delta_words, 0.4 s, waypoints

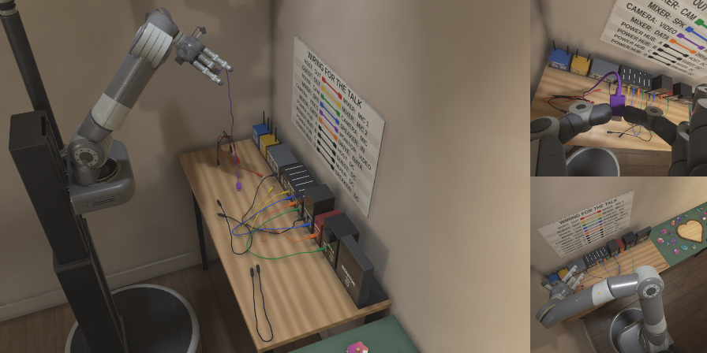R -199 875 1672, 67 74 0, 42 -38 -82, 12, tips 0 -20 159, 30 107 171, 0 15 160, -30 102 174. Base. Camera 1382, -1 64 77, 100 1 0

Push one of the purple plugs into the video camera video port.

R right 29 up 131 near 43 tipnear 4 tipright 8 close 12t500518488i500501499m500476485r500506496 B500500500
